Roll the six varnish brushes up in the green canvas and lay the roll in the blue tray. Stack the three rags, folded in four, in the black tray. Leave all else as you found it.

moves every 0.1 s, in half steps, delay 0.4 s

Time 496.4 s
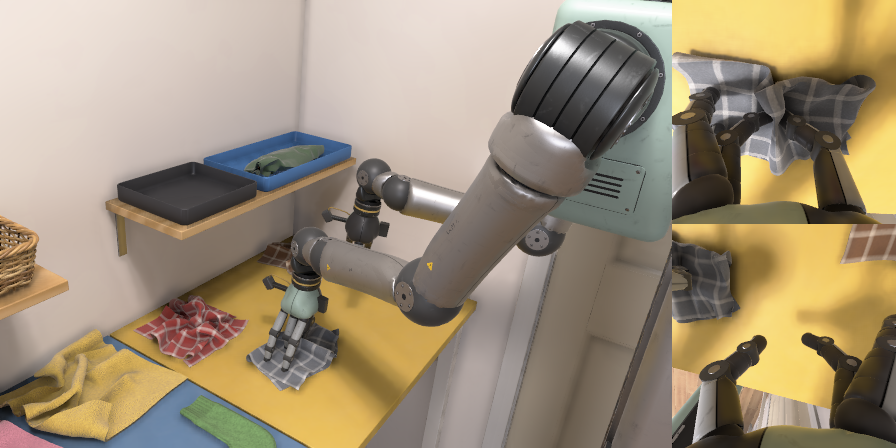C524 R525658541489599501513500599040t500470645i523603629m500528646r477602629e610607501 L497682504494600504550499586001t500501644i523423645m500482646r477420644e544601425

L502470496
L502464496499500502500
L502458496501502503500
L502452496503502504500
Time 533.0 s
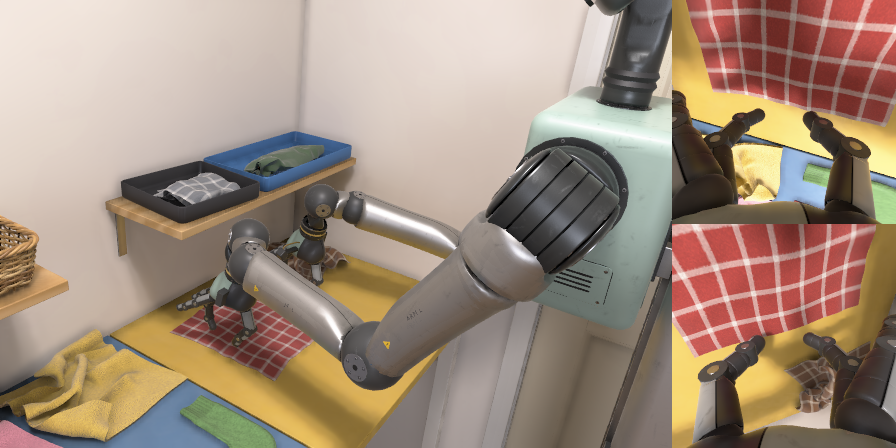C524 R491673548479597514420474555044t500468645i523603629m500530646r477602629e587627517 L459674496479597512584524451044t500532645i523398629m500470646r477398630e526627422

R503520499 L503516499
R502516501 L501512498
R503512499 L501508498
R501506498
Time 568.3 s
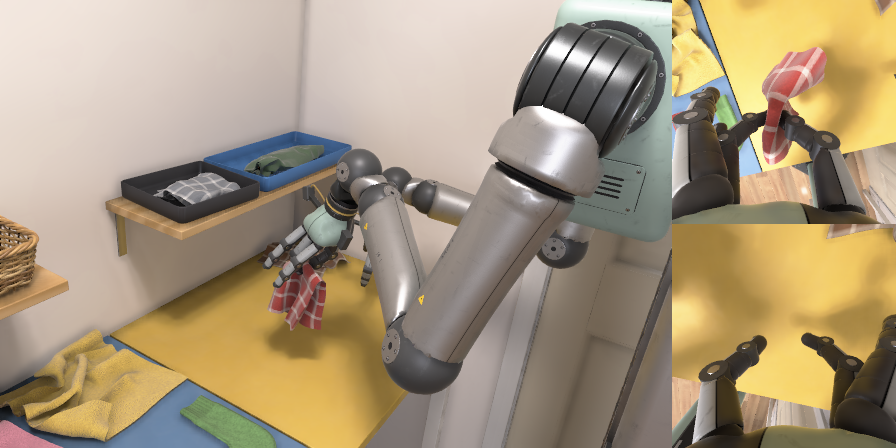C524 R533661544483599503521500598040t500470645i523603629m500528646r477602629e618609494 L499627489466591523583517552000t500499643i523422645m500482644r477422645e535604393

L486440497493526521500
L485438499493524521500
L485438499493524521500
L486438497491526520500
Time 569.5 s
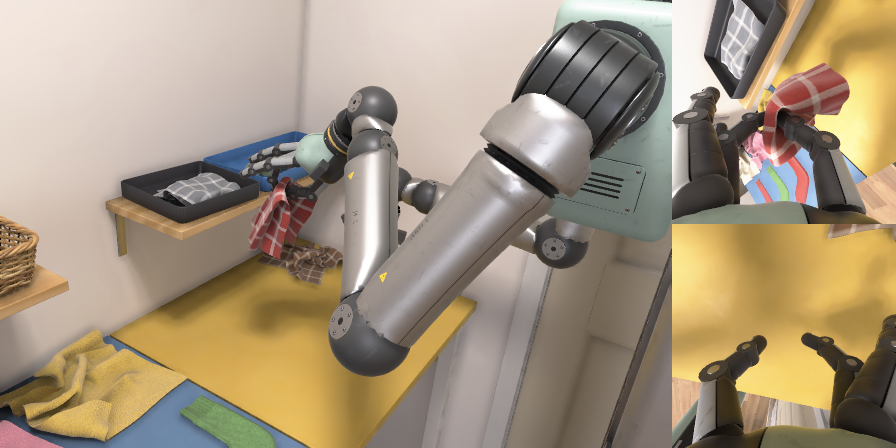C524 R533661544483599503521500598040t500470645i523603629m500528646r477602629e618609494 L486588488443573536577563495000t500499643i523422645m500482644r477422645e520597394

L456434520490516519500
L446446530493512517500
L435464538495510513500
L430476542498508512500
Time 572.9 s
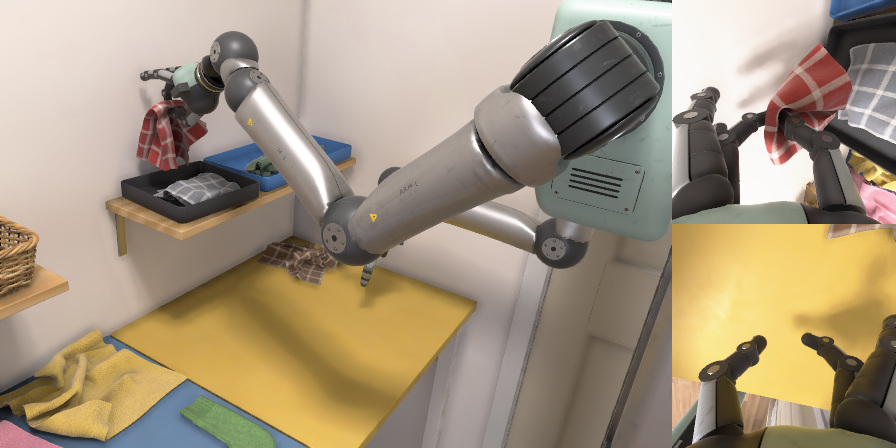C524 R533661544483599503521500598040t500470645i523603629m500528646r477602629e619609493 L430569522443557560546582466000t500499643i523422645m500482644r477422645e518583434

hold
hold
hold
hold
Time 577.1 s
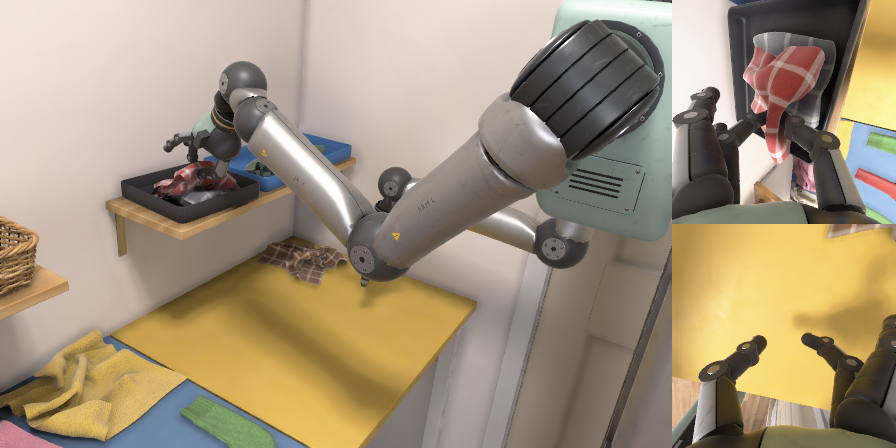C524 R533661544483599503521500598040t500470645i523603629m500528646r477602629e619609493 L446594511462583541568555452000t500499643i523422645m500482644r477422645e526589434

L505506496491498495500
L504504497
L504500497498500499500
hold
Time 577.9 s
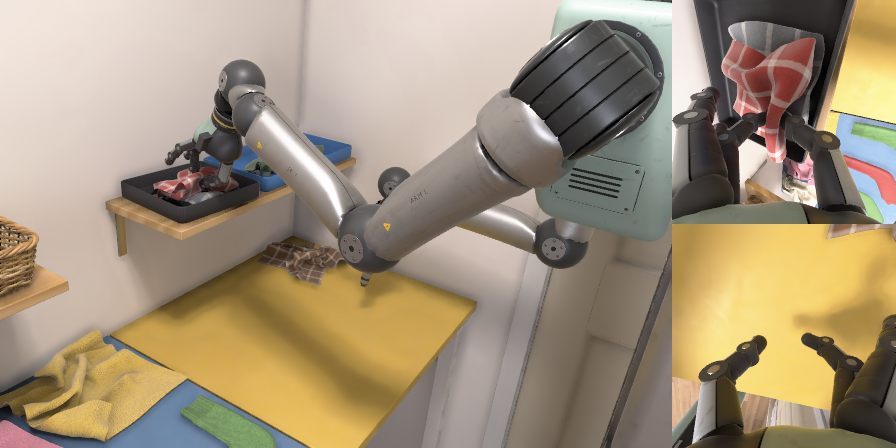C524 R533661544483599503521500598040t500470645i523603629m500528646r477602629e619609493 L447598510466589530573545448000t500499643i523422645m500482644r477422645e523586435

Lt500516501i500482489m500504501r500482490
Lt500521502i500482488m500499502r500482489
Lt500521501i500485489m500496502r500487491
Lt500513501r500491492
Lt500505500i500494495r500494495
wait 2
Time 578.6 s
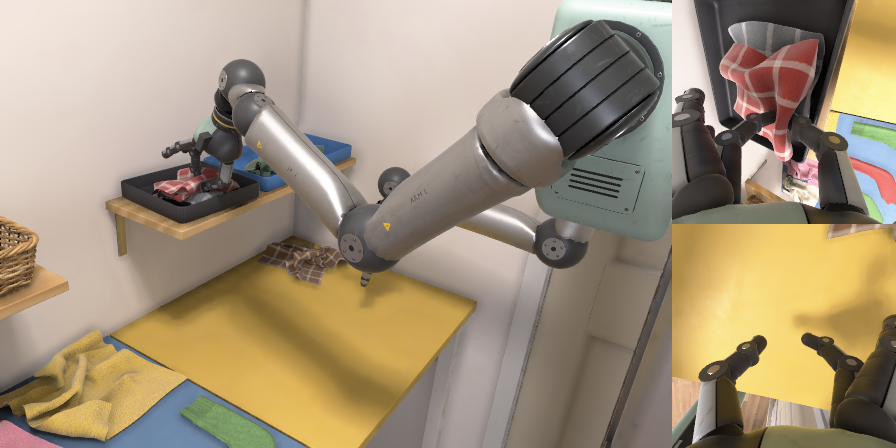C524 R533661544483599503521500598040t500470645i523603629m500528646r477602629e619609493 L447598510466589530572545448011t500513644i523405635m500484646r477405635e523586435

L501498498
L500496500
hold
L503496499
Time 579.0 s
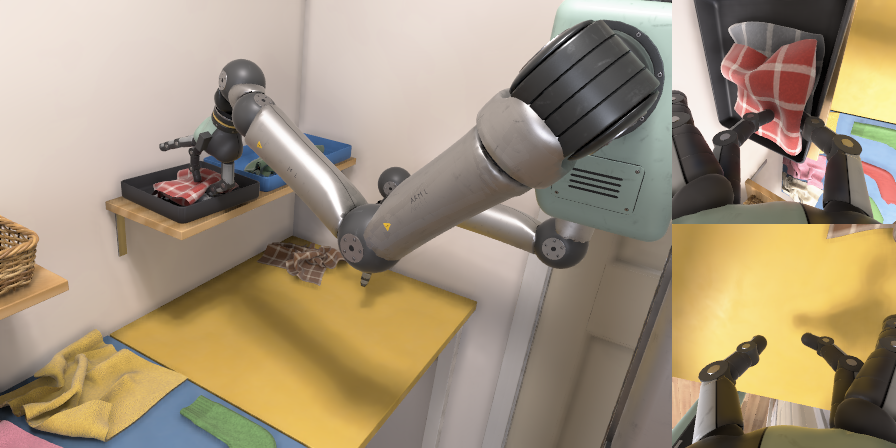C524 R533661544483599503521500598040t500470645i523603629m500528646r477602629e619609493 L447598510466589530572545448023t500521645i523398629m500481647r477397629e523586435

L503496499
L501496498
L501496498
L501494498
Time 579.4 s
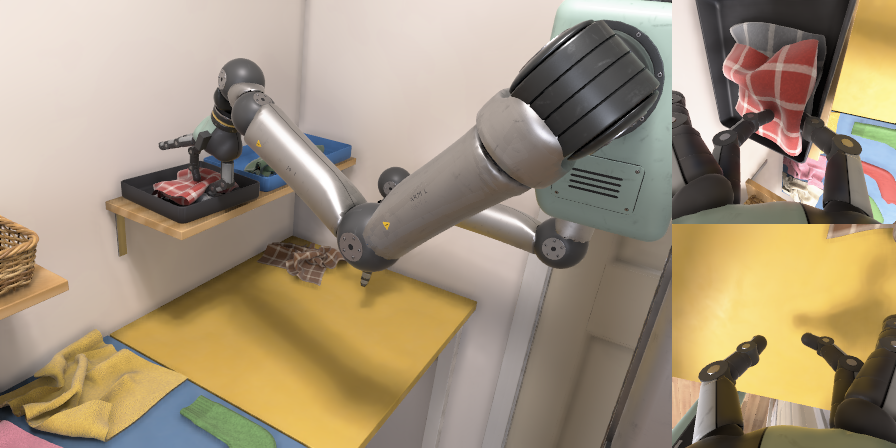C524 R533661544483599503521500598040t500470645i523603629m500528646r477602629e619609493 L447598510466589530573545448023t500521645i523397629m500481647r477397629e522586435

L501494498
L501490498
L504484497
L504478497499498502500
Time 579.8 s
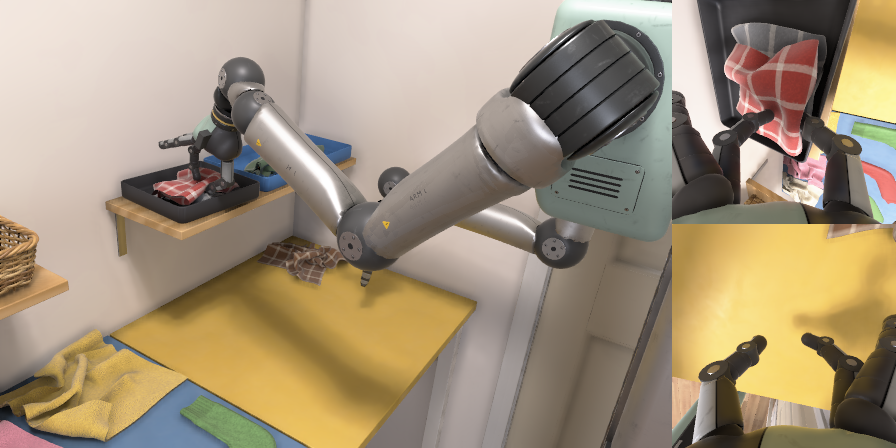C524 R533661544483599503521500598040t500470645i523603629m500528646r477602629e619609493 L446597510466589530573545448023t500521645i523397629m500481647r477397629e522585435

L504474497498498504500
L504470497
L506468497500498504500
L513468493501498507500
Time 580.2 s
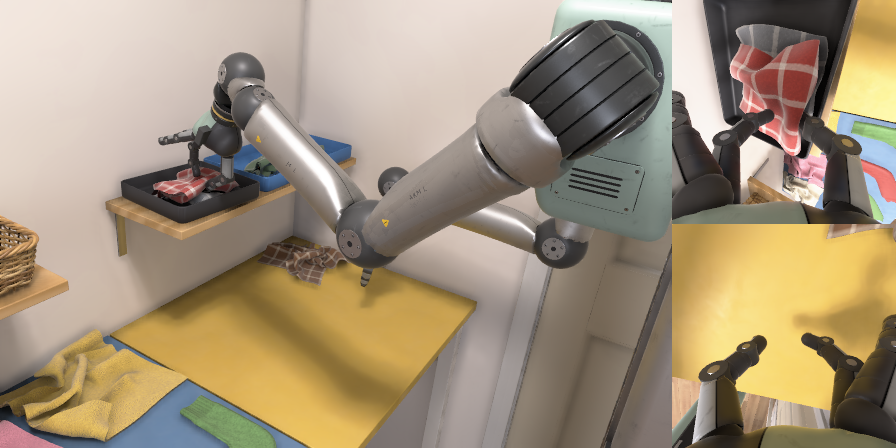C524 R533661544483599503521500598040t500470645i523603629m500528646r477602629e619609493 L447594510465589530573546449023t500521645i523397629m500481647r477397629e522585436

L523468487504498509500
L530466482507498513500
L536464478508498515500
L538464479508496515500
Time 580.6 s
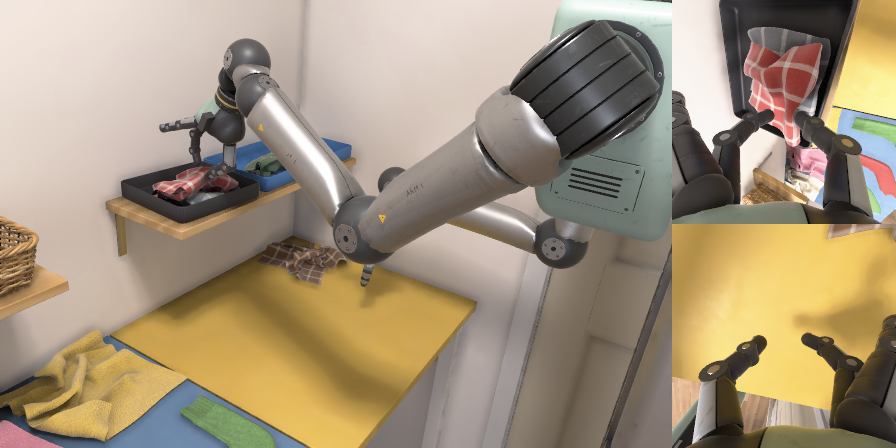C524 R533662544483599503521500598040t500470645i523603629m500528646r477602629e619609493 L448588510461588529571548449023t500521645i523397629m500481647r477397629e521584436

L537464481509496514500
L531470485506498510500
L522480489502500508500
L513490493502500505500
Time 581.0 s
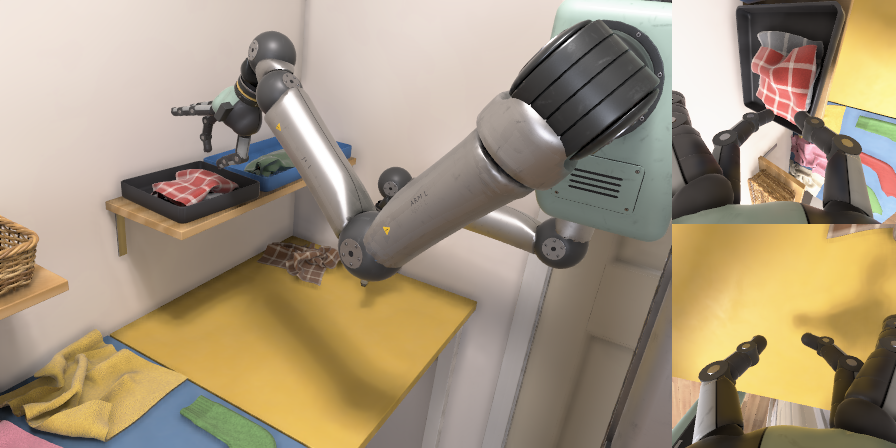C524 R533661544483599503521500598040t500470645i523603629m500528646r477602629e619609493 L455580506452581533567559454023t500521645i523397629m500481647r477397629e523589430

L506496497
hold
hold
L496500503t500497500m500503500
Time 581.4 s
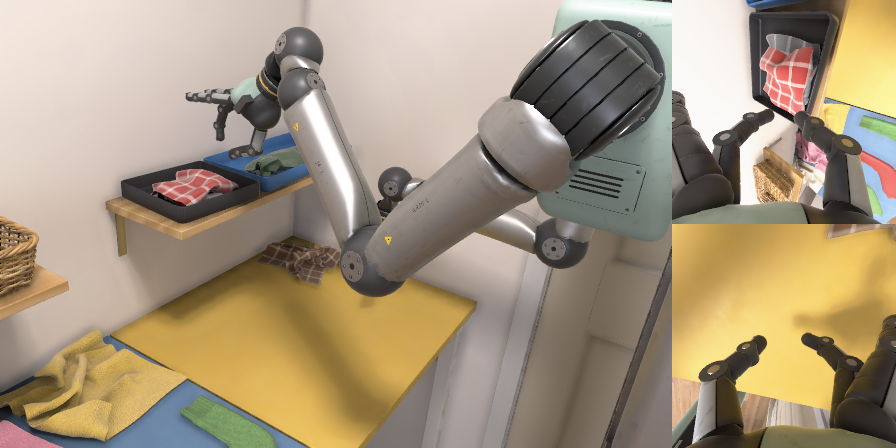C524 R533661544483599503521500598040t500470645i523603629m500528646r477602629e618609494 L460575504446576535563564456023t500521645i523397629m500481647r477397629e524591426

L492502507499498497500t500495500m500505500
L483508516498498495500
L476510524497500494500t500495500m500505500
L470514527497500494500t500495500m500505500
L467514528497500494500m500505500
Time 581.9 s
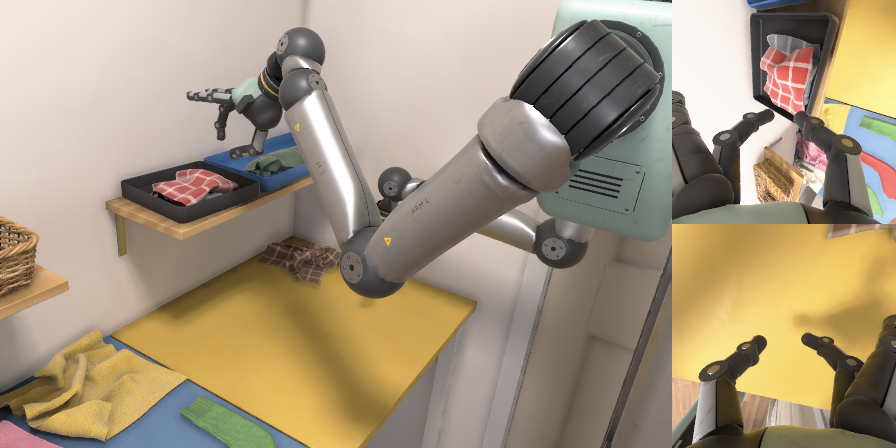C524 R533661544483599503521500598040t500470645i523603629m500528646r477602629e619609494 L459576504446577535563564456021t500520645i523397629m500482647r477397629e523591427

L467514528497500494500t500496500m500505500
L469512529497500494500t500496500m500505500
L469514529495500493500t500496500m500505500
L469514529497498494500t500496500m500505500
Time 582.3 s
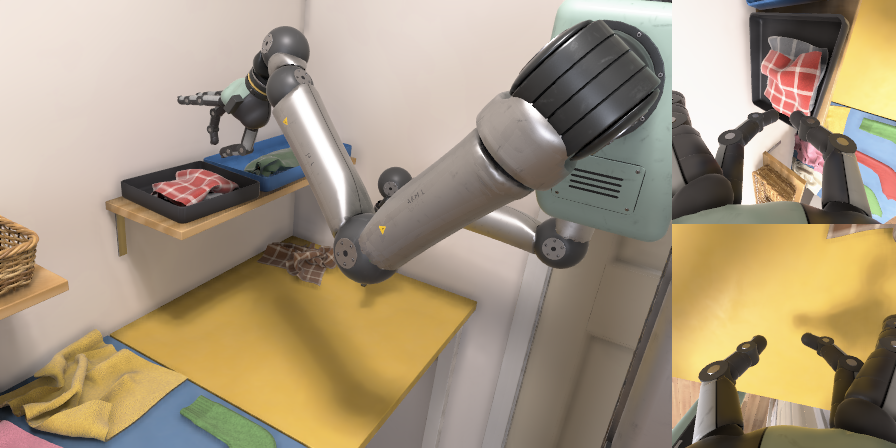C524 R533662544483599503521500598040t500470645i523603629m500528646r477602629e619609494 L453579510450580532567559455009t500515645i523397629m500488647r477397629e520586432

L471514525497498494500t500496500
L473516524498500495500m500501499
L481518519499500497500t500495498i500502502m500510496r500501501
L486520513499500497500t500493497i500506505m500512494r500506505
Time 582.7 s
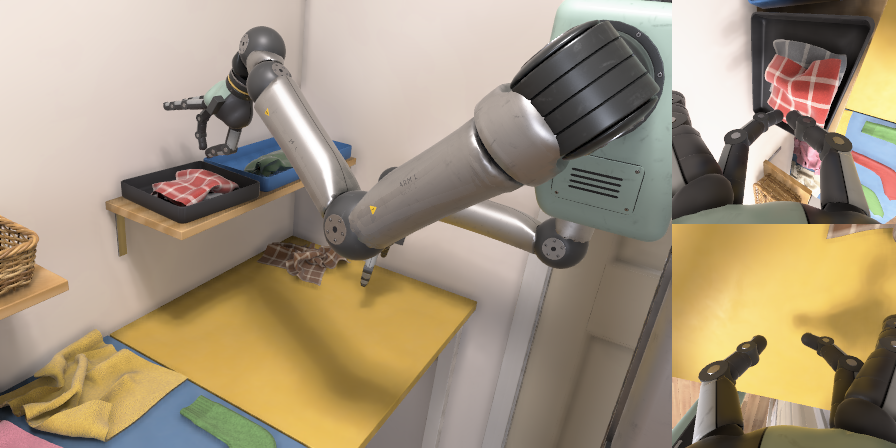C524 R533661544483599503521500598040t500470645i523603629m500528646r477602629e619609493 L445582517455584529570554453000t500511645i523397629m500493647r477397629e515579437

L491518509t500497499i500506505m500507498
L494520506t500497499i500506505m500506498r500506505
L495522504i500506504r500505504
L497522505i500506504r500504503
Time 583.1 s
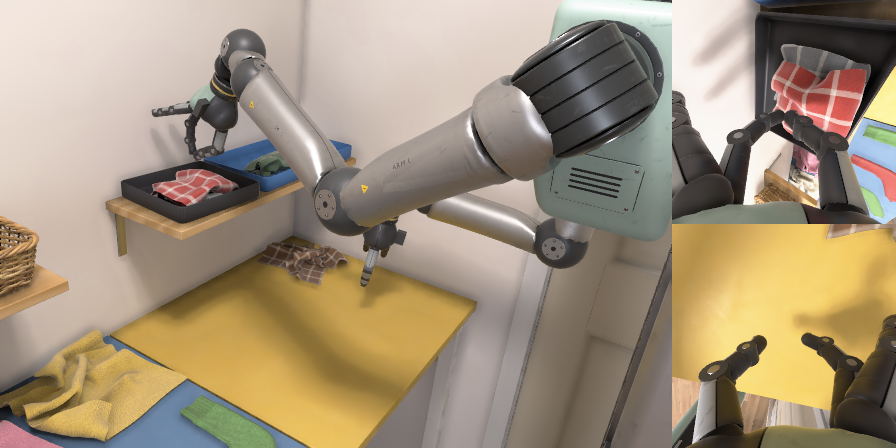C524 R533662544483599503521500598040t500470645i523603629m500528646r477602629e619609493 L440587522458587527573550453000t500509645i523398629m500495647r477398629e513573440

L499518506i500505504m500506497
L503516506t500497498m500505497
L506512506t500490495i500501501m500516491r500501501
L509512505t500482491i500503502m500527484r500503502
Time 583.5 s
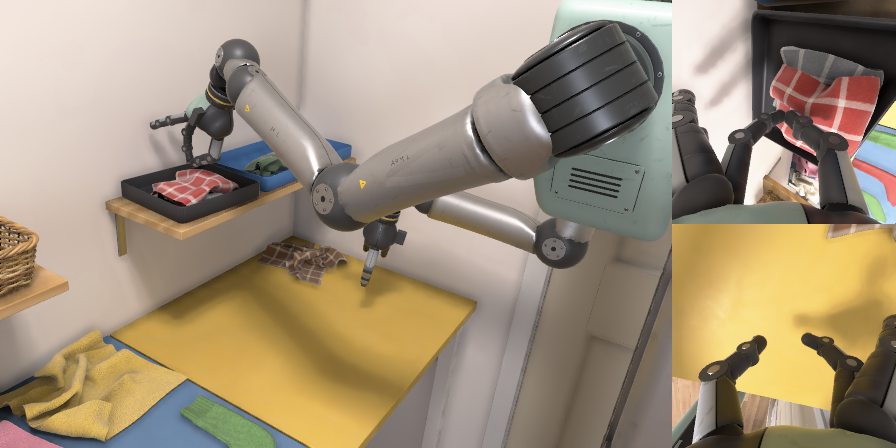C524 R533661544483599503521500598040t500470645i523603629m500528646r477602629e619609493 L438592524458587527573550453000t500509645i523406636m500495647r477405635e512573440

L511512506t500480489i500504502m500531480r500504503
L511514506t500480489i500506503
L508512506i500506504r500504503
L508510506i500507504r500503502
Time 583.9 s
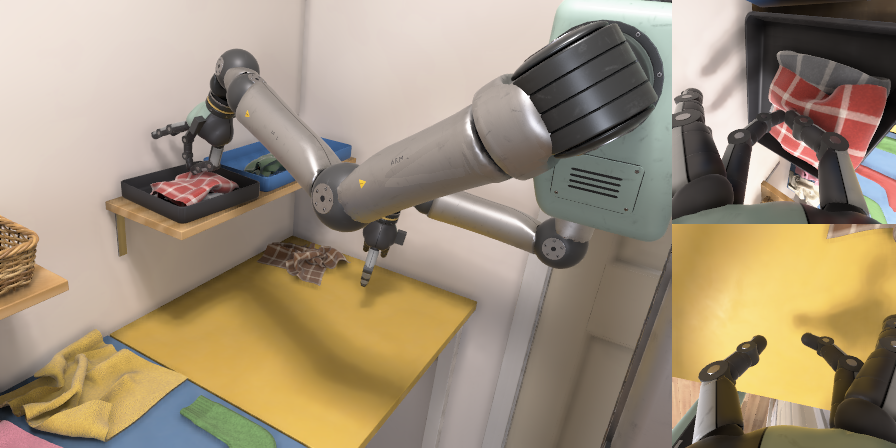C524 R533661544483599503521500598040t500470645i523603629m500528646r477602629e619609493 L438595526458587527573550453000t500509645i523409638m500495646r477407637e512573440

L505504503i500507503r500501501
Li500503502
Li500503501
Li500502501
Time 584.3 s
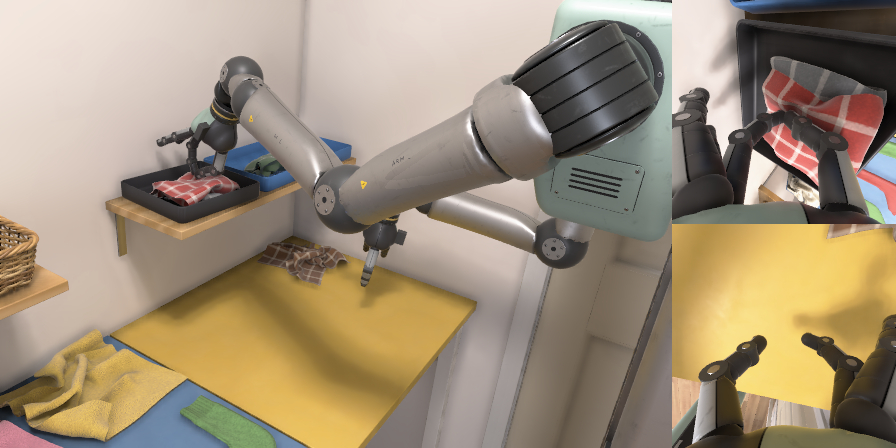C524 R533661544483599503521500598040t500470645i523603629m500528646r477602629e619609493 L440599528458587527573550453000t500507644i523415642m500496646r477411640e513574440

L504500497i500502500
L506504501i500501500
L508508506
L510506510
L512502511
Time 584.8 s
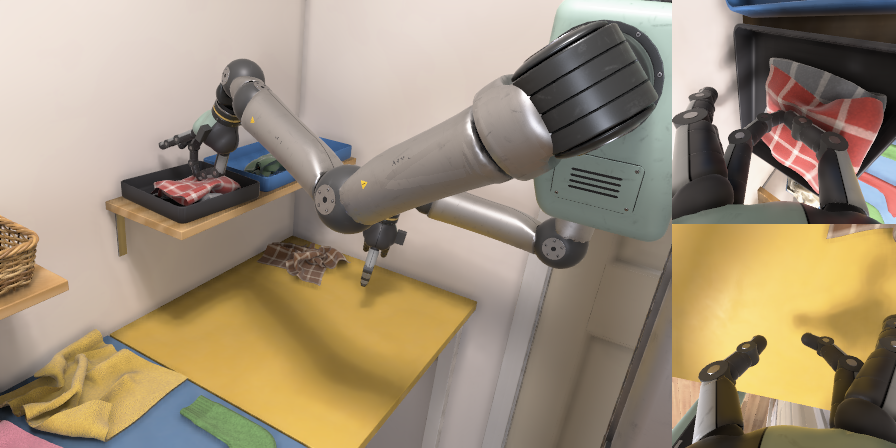C524 R533661544483599503521500598040t500470645i523603629m500528646r477602629e619609493 L440599528458587527573550453000t500507644i523422645m500496646r477412640e514574440

L514500512
L514500512
L516500513
L516500513
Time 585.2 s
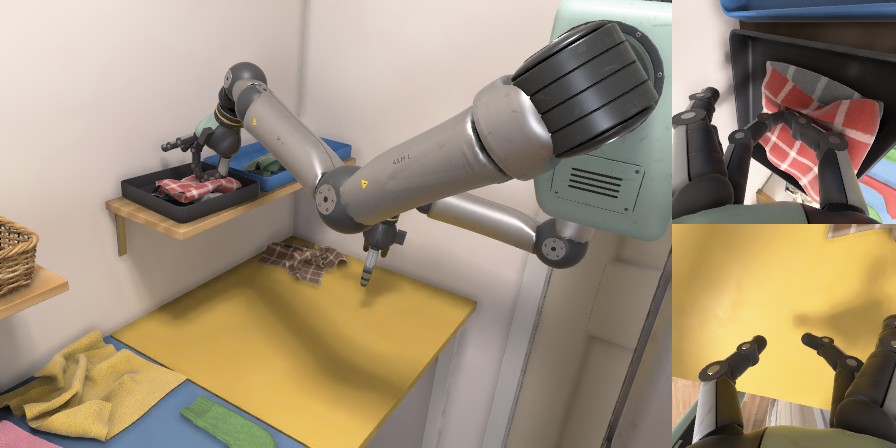C524 R533661544483599503521500598040t500470645i523603629m500528646r477602629e619609493 L442601530458587527573550453000t500507644i523422645m500496646r477412640e514574441

L516500513
L514498512
L514494512
L513490509
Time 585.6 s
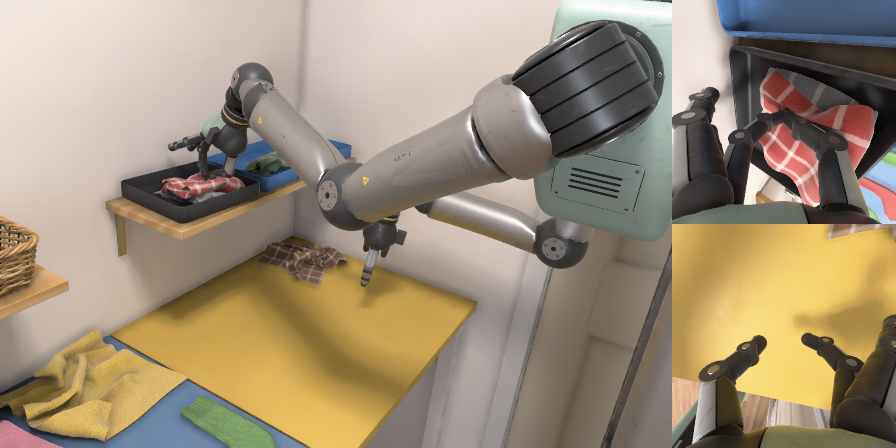C524 R533661544483599503521500598040t500470645i523603629m500528646r477602629e619609493 L445601533458587527573550453000t500507644i523422645m500496646r477412640e515573443

L512484502
L509476496
L509470491
L510468490
